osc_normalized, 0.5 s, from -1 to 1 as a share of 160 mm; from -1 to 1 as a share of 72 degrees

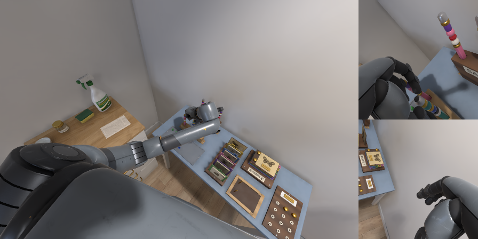R 254 -682 1361, -26 -12 -96, 93 24 -28, 96, tips 17 -13 122, 29 106 123, 6 107 125, -18 107 121. L 569 115 958, 0 0 -100, -60 -80 0, 10, tips 17 -28 107, 26 -65 109, 6 -44 75, -13 -40 66. Base. Head 22 53. Camera 120 26 1559, 56 23 -80, 37 -93 0

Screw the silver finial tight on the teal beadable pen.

[0.000, 0.000, 0.000, 0.000, 0.000, 0.000, -1.00, 0.000, 0.000, 0.000, 0.000, 0.000, 0.000, 0.000, 0.000, 0.000, 0.000, 0.000, 0.000, 0.014, -0.005, 0.000, 0.000, 0.000, 0.000, 0.95, -0.001, -0.027, 0.000, -0.003, 0.032, 0.000, 0.000, 0.000, 0.000, 0.000, 0.000, 0.000, 0.000, 0.000, 0.000, 0.000, 0.000]
